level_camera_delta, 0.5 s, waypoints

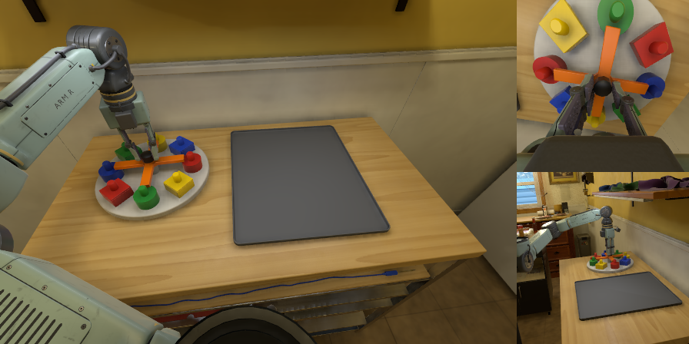R -290 386 454, 0 100 0, -94 0 -35, 30. Base. Head -7 45. Camera 1347, 0 71 70, 100 0 0

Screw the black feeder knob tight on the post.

R500501500499507500513 B500500500
